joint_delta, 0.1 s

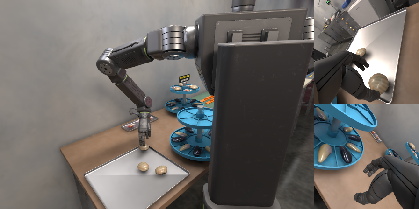R joints 71 55 -119 121 -148 25 -149, 352 -118 132, 0 0 -100, 43 90 0, 49, tips 13 9 104, 20 70 105, 5 70 105, -8 34 55, -18 33 50. L joints 68 68 -127 101 94 -65 -146, 220 377 64, 0 0 -100, 100 8 0, 58, tips 13 -4 105, 20 -75 106, 5 -74 105, -8 -34 55, -18 -33 50. Torso joints 909. Base. Camera -565 217 566, 93 9 -35, 8 -100 -5

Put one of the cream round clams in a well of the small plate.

R500500500500500500500501t500500500i500500500m500500500l500500500 L495494500494500506501501t500500500i500500500m500500500r500500499l500500500 B500500500
